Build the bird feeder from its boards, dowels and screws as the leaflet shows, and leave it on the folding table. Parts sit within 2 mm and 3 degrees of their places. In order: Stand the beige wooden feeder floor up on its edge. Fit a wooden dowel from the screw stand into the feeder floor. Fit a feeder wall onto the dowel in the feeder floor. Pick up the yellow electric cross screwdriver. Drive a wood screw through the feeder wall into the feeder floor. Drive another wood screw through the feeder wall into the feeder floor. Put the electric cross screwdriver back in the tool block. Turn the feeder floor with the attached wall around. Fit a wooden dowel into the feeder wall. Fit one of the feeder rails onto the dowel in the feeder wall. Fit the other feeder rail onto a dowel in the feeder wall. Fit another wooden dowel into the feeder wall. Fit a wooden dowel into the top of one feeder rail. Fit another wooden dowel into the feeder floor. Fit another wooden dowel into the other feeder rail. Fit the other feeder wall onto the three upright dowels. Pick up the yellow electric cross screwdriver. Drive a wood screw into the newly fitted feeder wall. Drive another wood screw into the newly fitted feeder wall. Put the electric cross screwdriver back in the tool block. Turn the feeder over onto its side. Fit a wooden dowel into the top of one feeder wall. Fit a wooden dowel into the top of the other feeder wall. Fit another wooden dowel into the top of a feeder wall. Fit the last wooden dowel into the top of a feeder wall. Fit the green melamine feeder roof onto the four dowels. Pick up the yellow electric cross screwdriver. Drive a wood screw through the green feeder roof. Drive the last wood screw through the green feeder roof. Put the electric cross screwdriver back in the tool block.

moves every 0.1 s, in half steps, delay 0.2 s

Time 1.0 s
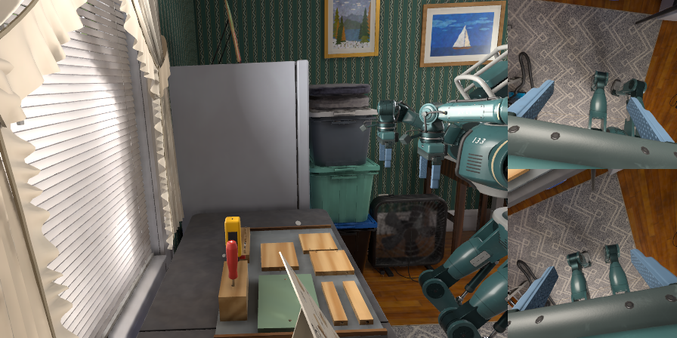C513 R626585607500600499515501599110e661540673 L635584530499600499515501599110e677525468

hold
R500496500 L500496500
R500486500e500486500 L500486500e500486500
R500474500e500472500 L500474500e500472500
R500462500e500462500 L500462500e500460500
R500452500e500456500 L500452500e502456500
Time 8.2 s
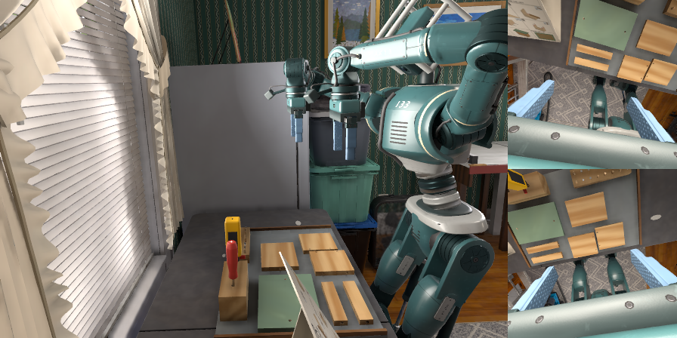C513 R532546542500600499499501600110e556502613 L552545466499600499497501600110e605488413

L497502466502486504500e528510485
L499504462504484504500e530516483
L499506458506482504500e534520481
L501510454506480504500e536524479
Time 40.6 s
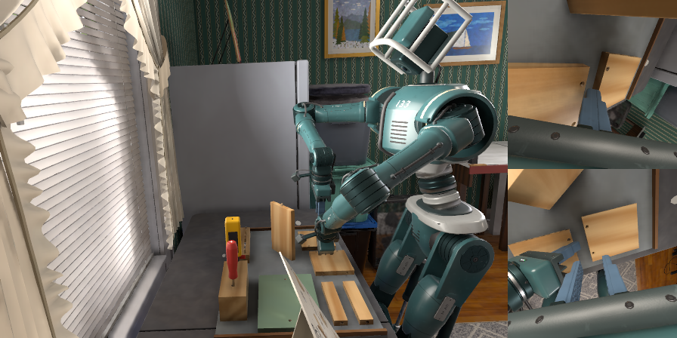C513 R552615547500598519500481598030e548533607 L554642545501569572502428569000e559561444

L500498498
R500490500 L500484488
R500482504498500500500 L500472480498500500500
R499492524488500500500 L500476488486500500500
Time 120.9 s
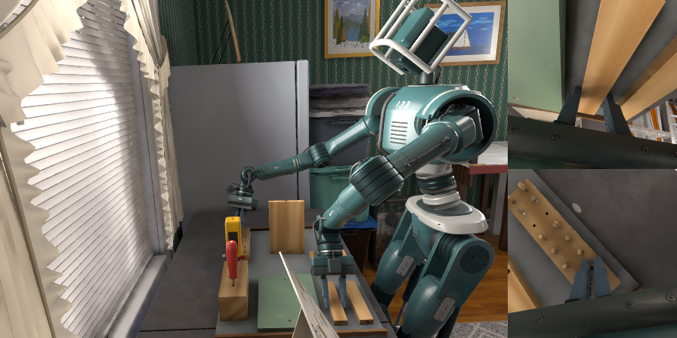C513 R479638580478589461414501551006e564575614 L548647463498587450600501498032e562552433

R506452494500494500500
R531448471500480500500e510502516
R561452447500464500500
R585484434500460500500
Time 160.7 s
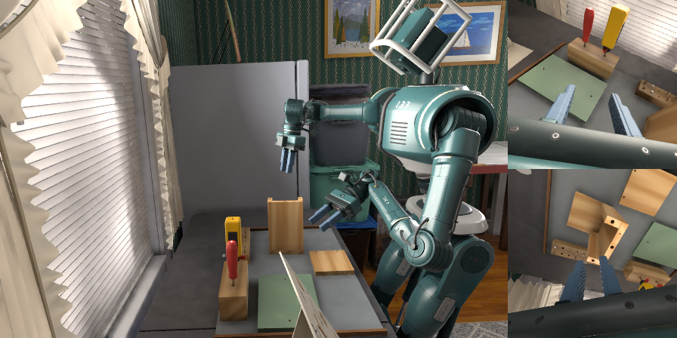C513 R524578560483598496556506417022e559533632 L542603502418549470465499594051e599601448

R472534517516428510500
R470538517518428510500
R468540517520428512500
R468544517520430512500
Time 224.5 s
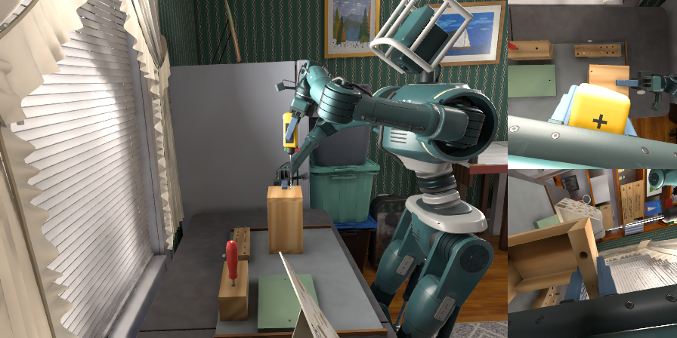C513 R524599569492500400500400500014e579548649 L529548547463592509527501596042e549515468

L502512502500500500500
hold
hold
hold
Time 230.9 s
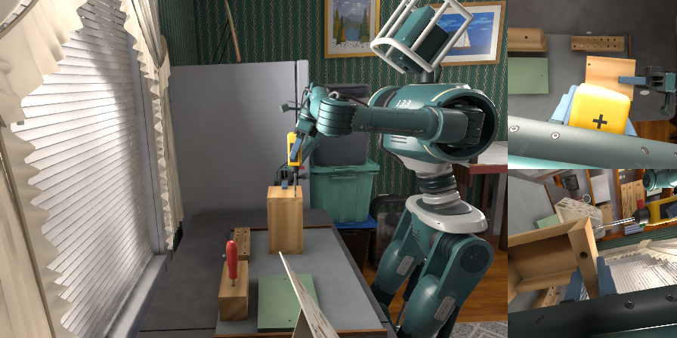C513 R525599569491501400500400499014e579548649 L530562548463592509525500597042e548522468

L498536500
hold
hold
hold
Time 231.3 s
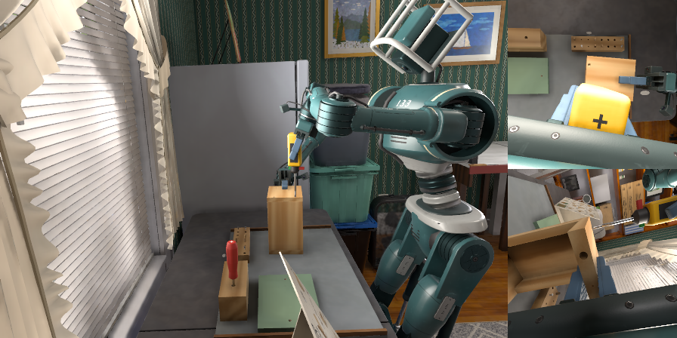C513 R525599569491501400500400499014e579548649 L530562548462592509524500597042e548522468

L498534502
hold
hold
L498524500498504498500
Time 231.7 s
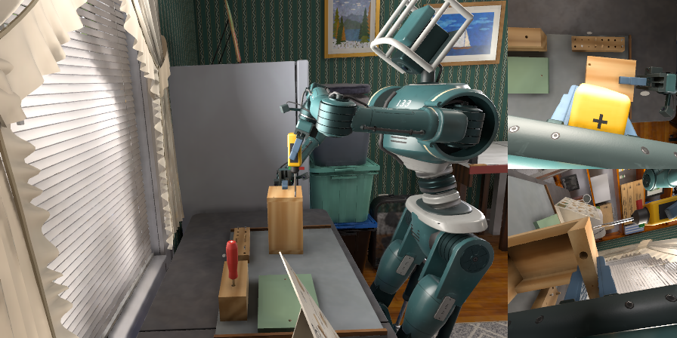C513 R525599569491501400500400499014e579548650 L530562548462592509524500597042e548522468

L498510500500502498500
L498484500500502500500
L492456498500502500500
L466440487
L438450479500504500500
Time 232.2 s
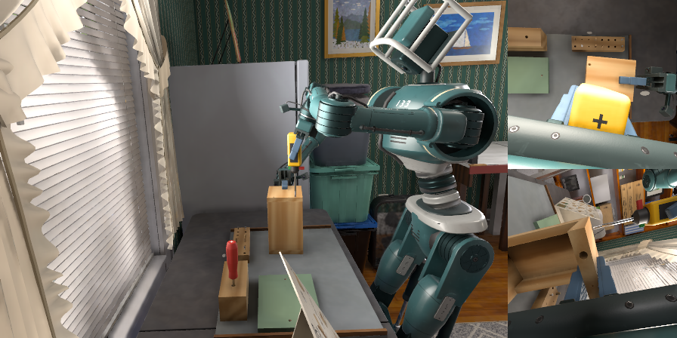C513 R524599569491501400500400499014e579548650 L530562548463592509524500597042e548521468

L417496474500506500500
L408542476e498522482
L410574480500502500500
L414584486500504500500
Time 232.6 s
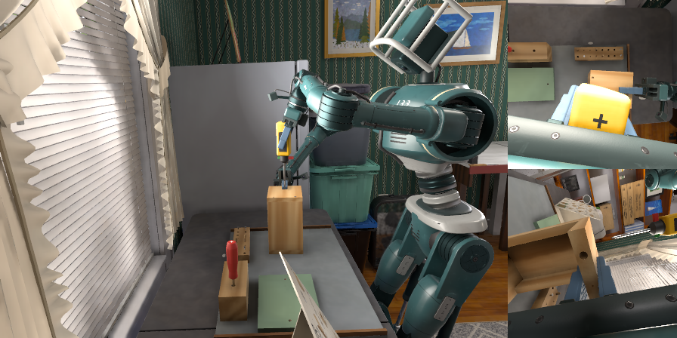C513 R524599569491501400500400499014e579548650 L518553544463592510527501596042e548519465

L420590492
L424594496500502502500
L432598503500504502500
L438600509e497546538
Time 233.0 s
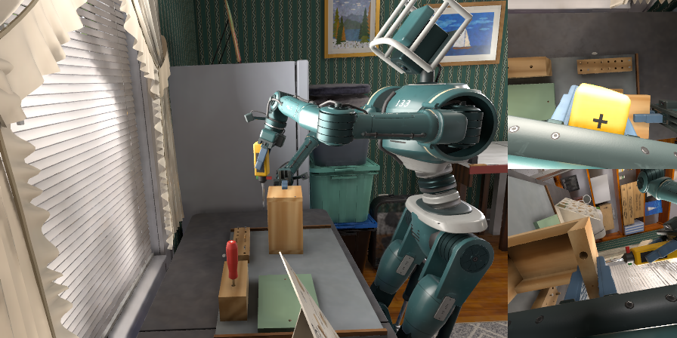C513 R524599569491501400500400499014e579548650 L499573541464593510529501596042e547530466

L450598517e501542542
L463590523500502502500
L482566518
L496538508
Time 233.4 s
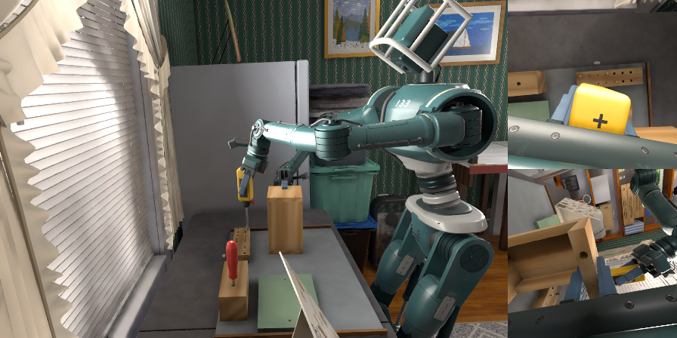C513 R524599569491501400500400499014e579548650 L487591542464593510531501595042e547538472

L502516502
hold
hold
hold
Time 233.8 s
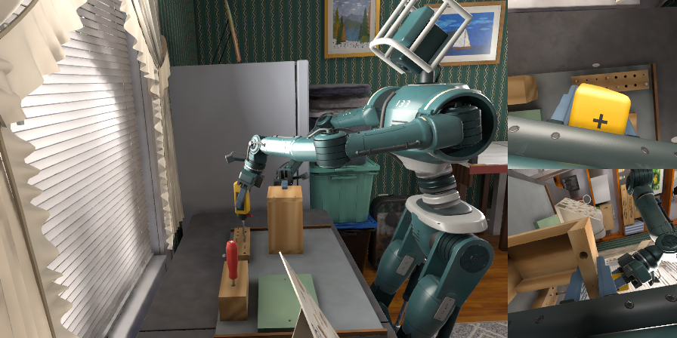C513 R524599569491501400500400499014e579548650 L485601544464593511532501595042e548543476

L500504502
L500508502500502498500
L502512502
L500510502
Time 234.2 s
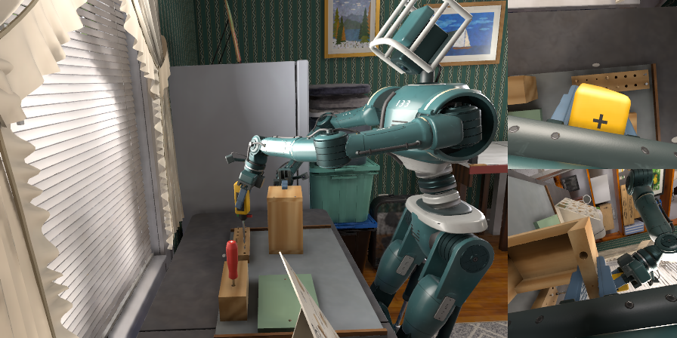C513 R524599569491501400500400499014e579548650 L485601544464593511531501595042e548543476

L500510500
L500510500
L500510500
L500508500
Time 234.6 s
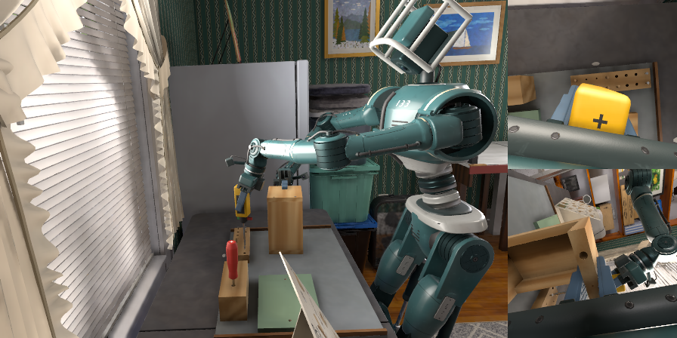C513 R524599569491501400500400499014e579548650 L485604545465593511532501595042e548545477

L498508500
hold
hold
hold
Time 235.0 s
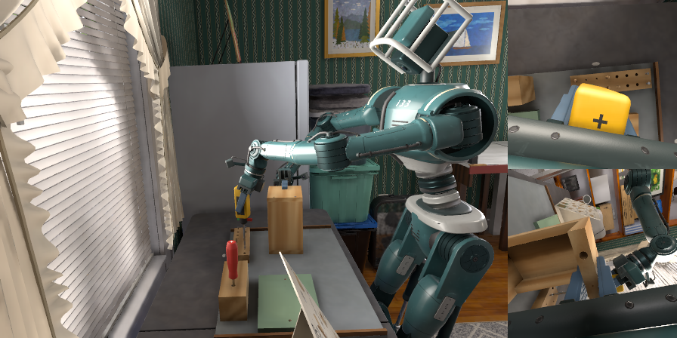C513 R524599569491501400500400499014e579548650 L485605545464593511532501595042e548545477

hold
L500504500
hold
hold
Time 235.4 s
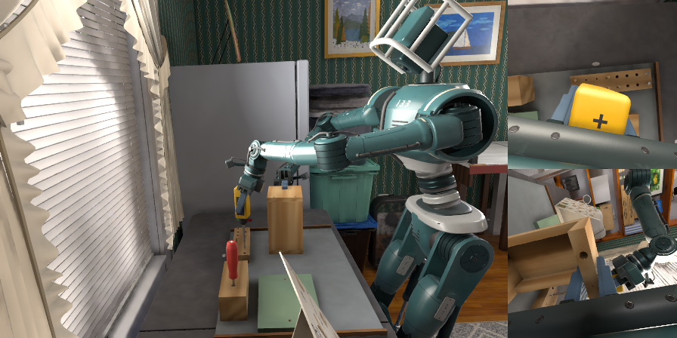C513 R524599569491501400500400499014e579548650 L485605545464593511532501595042e548545477

hold
L500498500
L500494500
L500488500
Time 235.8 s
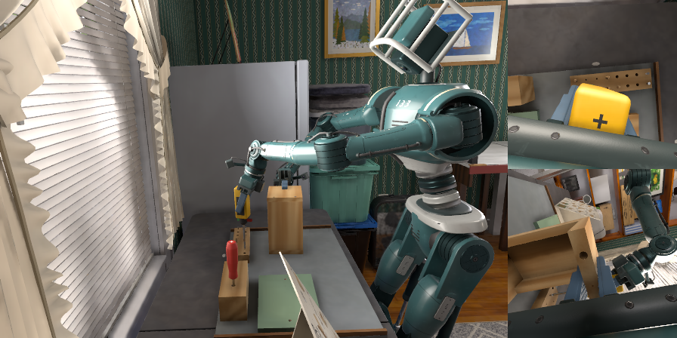C513 R524599569491501400500400499014e579548650 L485605545464593511532501595042e548545477

L498480502
L498474502
L500472500
L500468500
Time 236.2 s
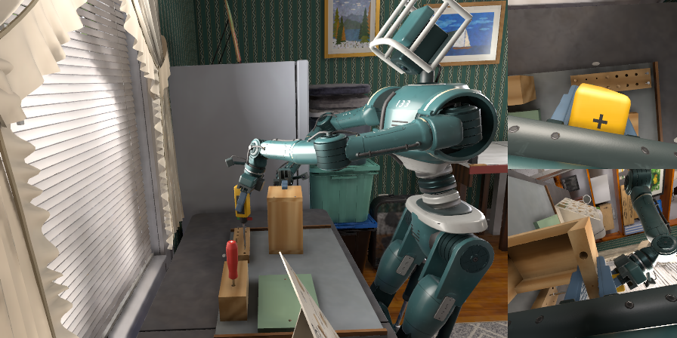C513 R524599569491501400500400499014e579548650 L485603545465593511532501595042e548544477

L498466500
L500462500
L502452500e496470496
L506426502e496458494
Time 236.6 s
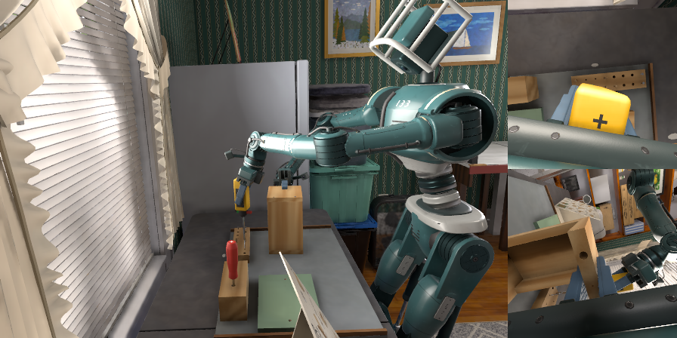C513 R524599569491501400500400499014e579548650 L485596545465593511532501595042e547541476

L514400502500498500500e496444492
L526388505
L536390507500498500500
L546396509500498500500
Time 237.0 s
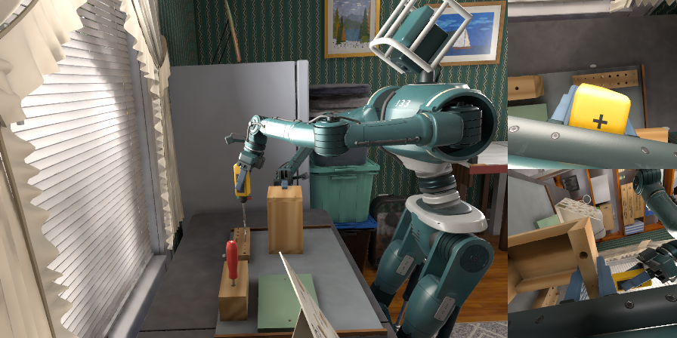C513 R524599569491501400500400499014e579548650 L487582545464593511532501595042e547533475

L554400511500496500500
L562406511
L568418513e506450500
L570454513500496500500e506466494
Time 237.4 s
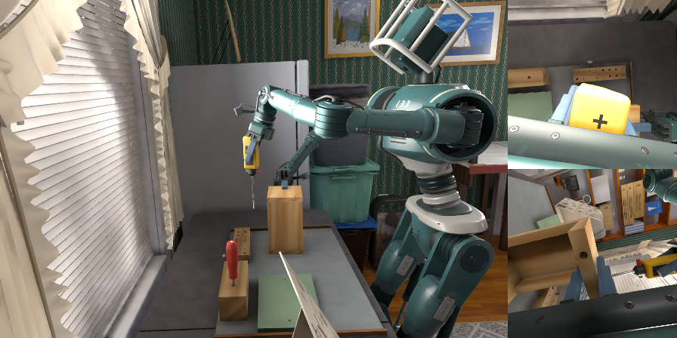C513 R524599569491501400500400499014e579548650 L496560546464593510530501596042e547522473

L564490511
L538516507
L514518502500498498500
L502512500
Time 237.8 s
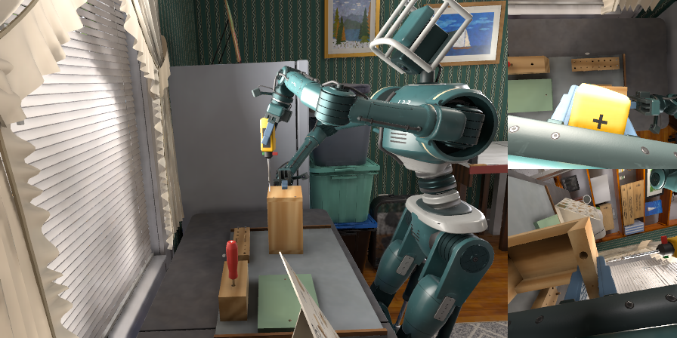C513 R524599569491501400500400499014e579548650 L510550549463592510527501596042e548516472

L500504502
hold
hold
L500502500
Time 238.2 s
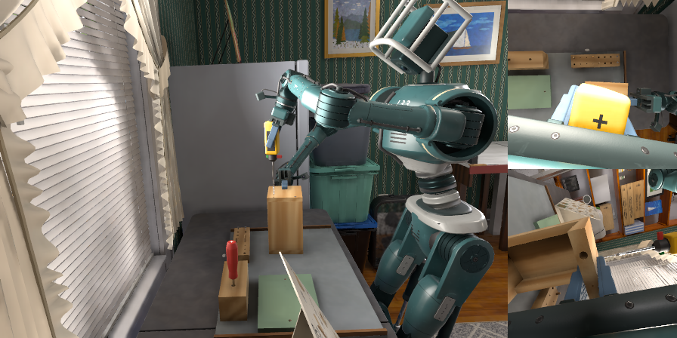C513 R524599569491501400500400499014e579548650 L512552549463593509527501596042e548517472

L500504500
L498508500498500500500
L498512500
L500520500
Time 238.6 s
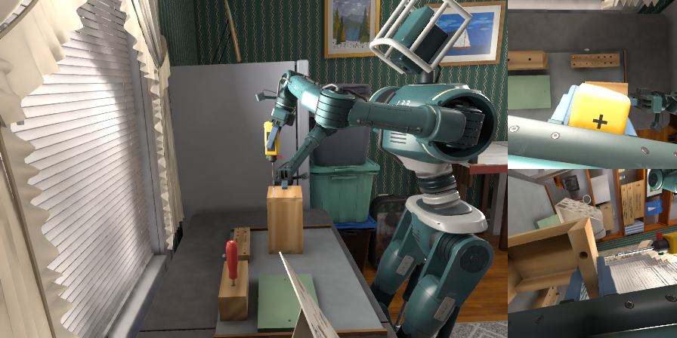C513 R524599569492501400500400499014e579548650 L512553549464593509527501596042e548517472

L500522500
L500522500
L500518500
L500514498
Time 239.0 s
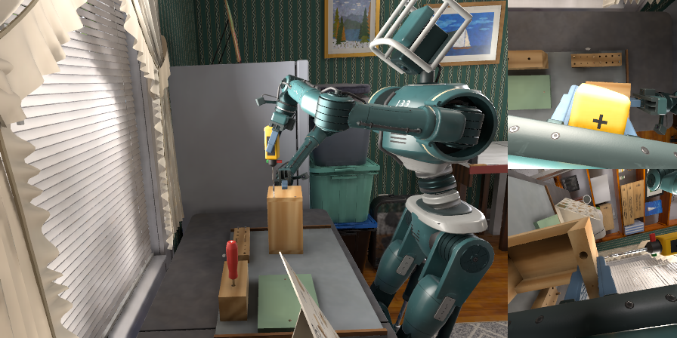C513 R524599569492501400500400499014e579548650 L512557549464593509527502596042e548519472

L500514498
L498518500
L498522500
L498526500
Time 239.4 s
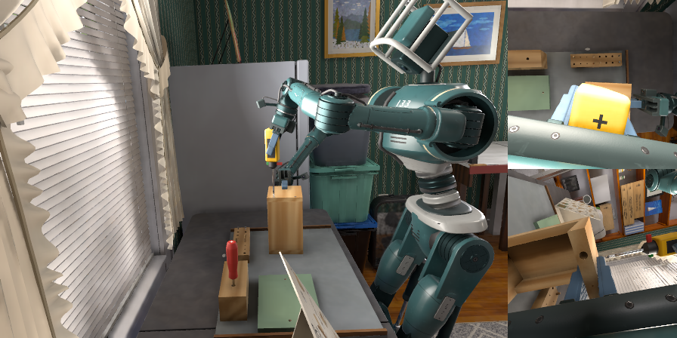C513 R524599569492501400500400499014e579548649 L512558549463592509526501596042e548520472

L498530498
L498534498
L496536498
L496538500
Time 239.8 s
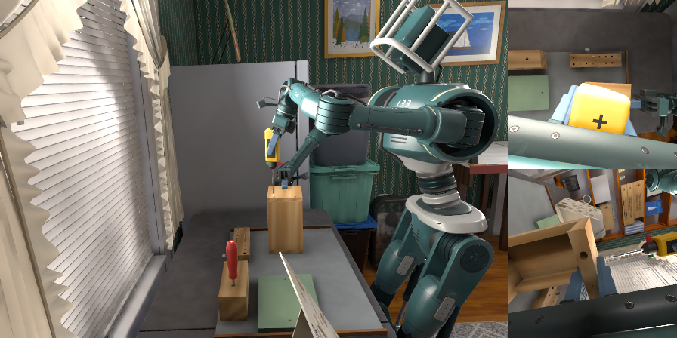C513 R524599569491501400500400499014e579548649 L512558550462592509526501596042e548521472

L496540500
hold
hold
L494540498
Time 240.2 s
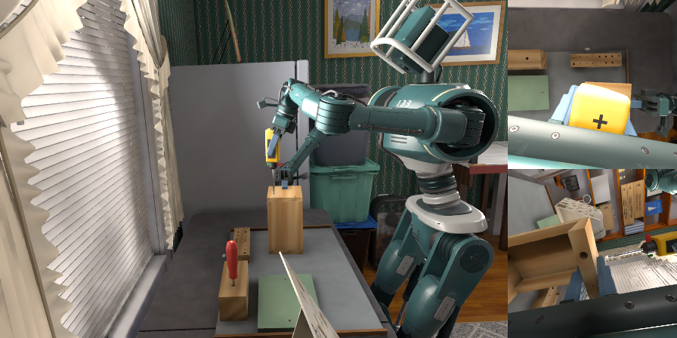C513 R524599569491501400500400499014e579548649 L512559549462592509526501596042e548521472

hold
hold
L496540500
hold
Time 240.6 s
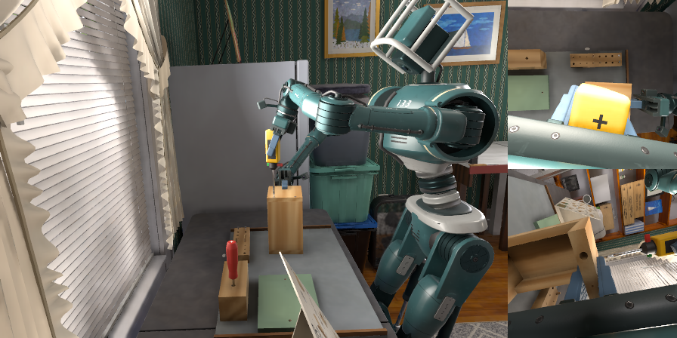C513 R525599569491501400500400499014e579548649 L512559549463592509526501596042e547521471

L496540500
hold
hold
L494540500
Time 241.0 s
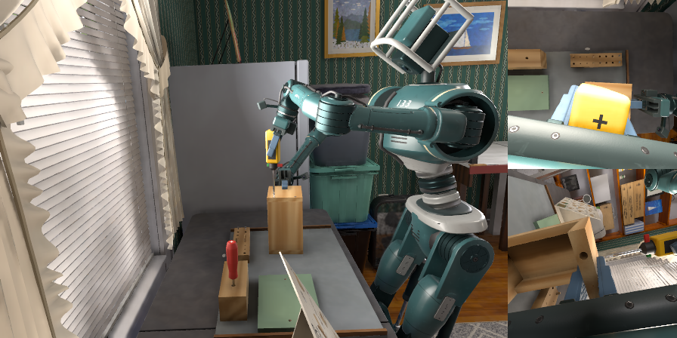C513 R525599569491501400500400499014e579548649 L512559549462592509526501597042e547521471

hold
L496540500
hold
L496540500
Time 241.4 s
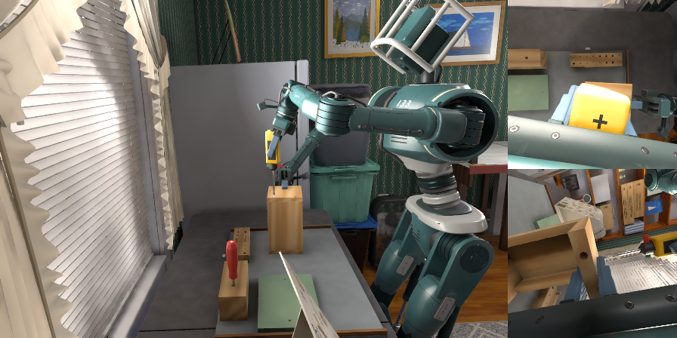C513 R525599569491501400500400499014e579548650 L512560549463592509526501597042e547522472

hold
L494540498
hold
L494540500
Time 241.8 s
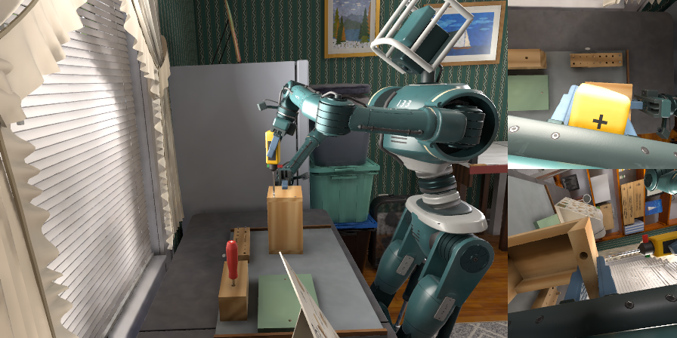C513 R525599569491501400500400499014e579548650 L512560549462592509526501597042e547522472

L496540500
L496540500
hold
L496540500
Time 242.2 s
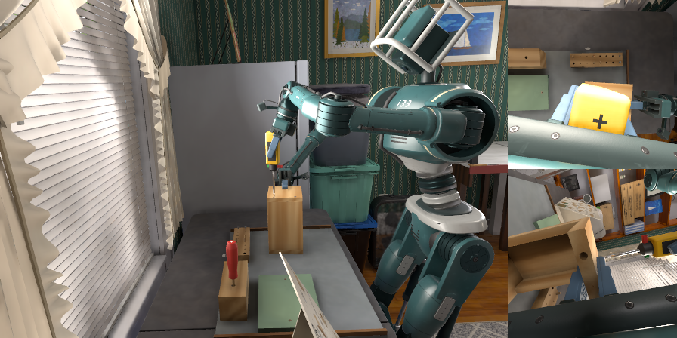C513 R525599569491501400500400499014e579548650 L512561549462592509526501597042e547522471

L496540500
L496540500
hold
L494540500
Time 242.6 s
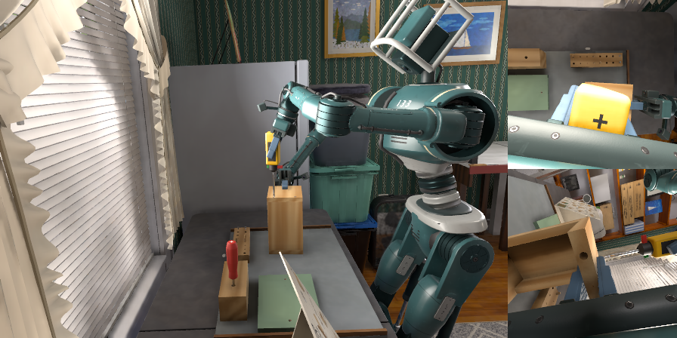C513 R525599569491501400500400499014e579548650 L512561549462592509525501597042e547522471

L496540500
L496540500
L496540500
hold
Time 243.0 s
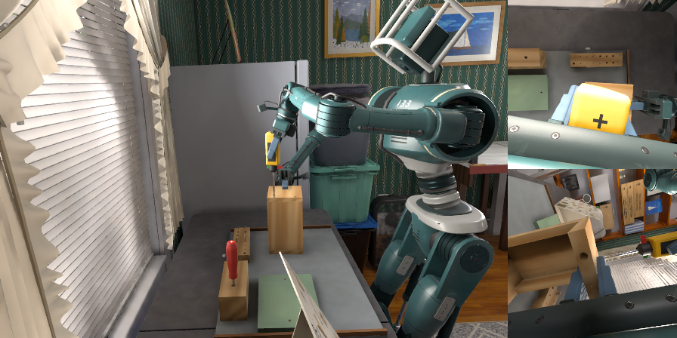C513 R525599569491501400500400499014e579548650 L512561549462592509525501597042e547522471

L496542500
hold
hold
L496542500
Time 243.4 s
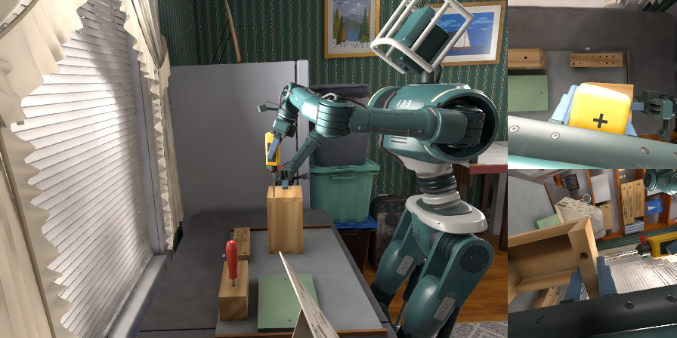C513 R525599569491501400500400499014e579548650 L512562549462592509525501597042e547523471

hold
L496542498
hold
hold
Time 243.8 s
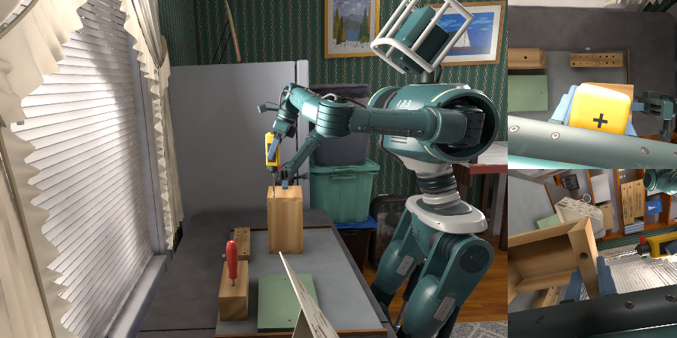C513 R525599569491501400500400499014e579548650 L512562549462592509525501597042e547523471

L496540500
hold
hold
hold
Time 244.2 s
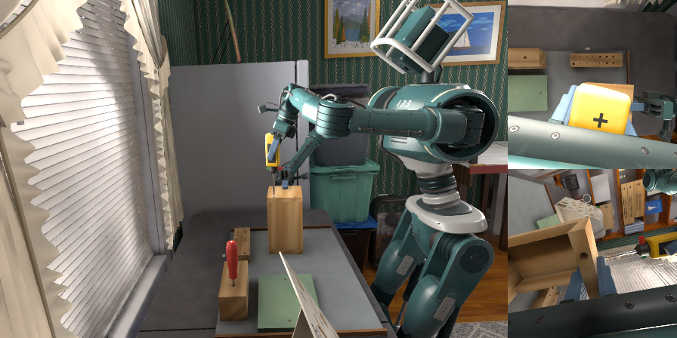C513 R525599569491501400500400499014e579548650 L512562549462592509525501597042e547523471

hold
hold
R496492502 L498526500498504498500
R496480502 L498514500
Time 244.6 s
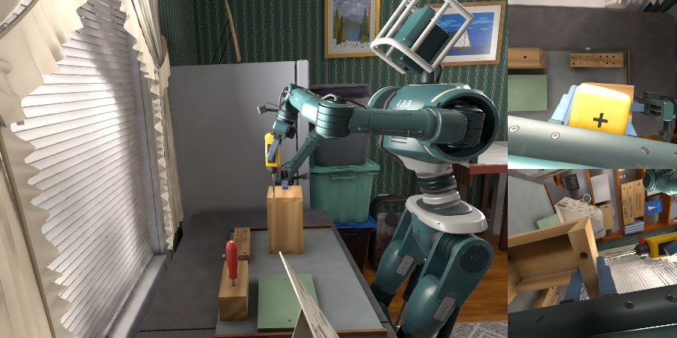C513 R525599569491501400500400499014e579548650 L512563549462592509524501597042e547523471

R496470502 L498490498498500498500
R498462502498496504500 L498464492500498500500e502478498
R504462500498490514500 L483454460498492500500e505472476
R510470500501480526500 L462464425498488500500e505480456
